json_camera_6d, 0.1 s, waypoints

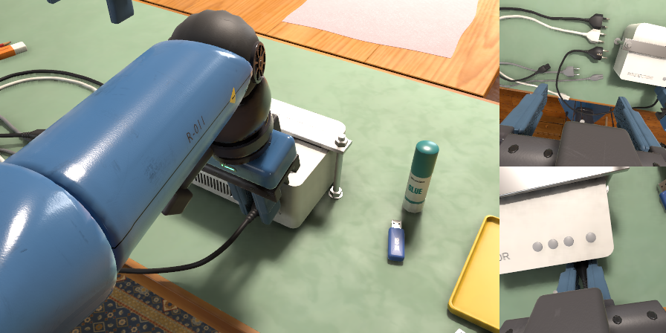R 11 43 587, 17 57 80, 84 34 -42, 16. L -185 -191 593, 3 74 67, 84 35 -42, 94. Camera 476, -3 -74 -67
{"right": {"position": [0.011, 0.043, 0.587], "rotation": [0.516, -0.748, 0.418, 0.838, 0.342, -0.424], "gripper": 0.016}, "left": {"position": [-0.185, -0.191, 0.593], "rotation": [0.547, -0.577, 0.606, 0.837, 0.347, -0.424], "gripper": 0.094}}

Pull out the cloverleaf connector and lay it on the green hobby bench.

{"right": {"position": [0.004, 0.053, 0.577], "rotation": [0.517, -0.748, 0.417, 0.839, 0.345, -0.421], "gripper": 0.000}, "left": {"position": [-0.186, -0.191, 0.593], "rotation": [0.547, -0.577, 0.607, 0.836, 0.347, -0.424], "gripper": 0.094}}
